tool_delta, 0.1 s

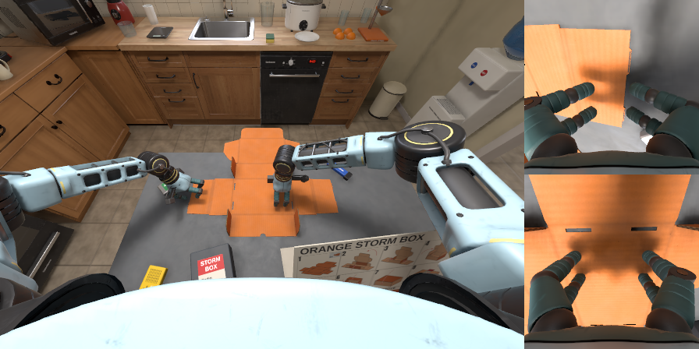R 72 637 317, 0 100 0, 0 0 -100, 81, tips 19 -48 131, 19 49 131, -19 49 131, -19 -48 131. L -277 647 315, 25 97 -1, -97 25 -1, 39, tips 19 27 112, 19 -27 112, -19 -27 112, -19 27 112. Base. Head 0 57. Camera 661, 0 84 54, 100 0 0

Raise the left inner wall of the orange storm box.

R500501515501500500499t500500500i500500500m500500500r500500500 L501500501499500500501t500501500i500500500m500500500r500501500 B500500500
